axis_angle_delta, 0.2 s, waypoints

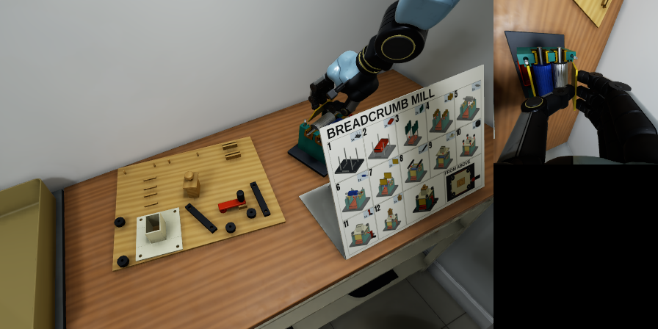R 711 -143 177, 53 6 -85, 82 22 53, 0, tips 0 -12 176, 30 8 178, 0 9 178, -30 9 178. Base. Camera 220 311 653, 62 -25 -74, -45 -89 -8

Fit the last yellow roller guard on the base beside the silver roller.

position: 0.1 0.1 -0.3; rotation: -0.75 -0.67 0.00 0.7; gripper: 0.0; thumb: 0.0 2.6 -1.4; index: 0.0 -1.5 -0.7; middle: 0.0 -1.5 -0.7; ring: 0.0 -1.4 -0.6
base: 0.0 0.0 0.0
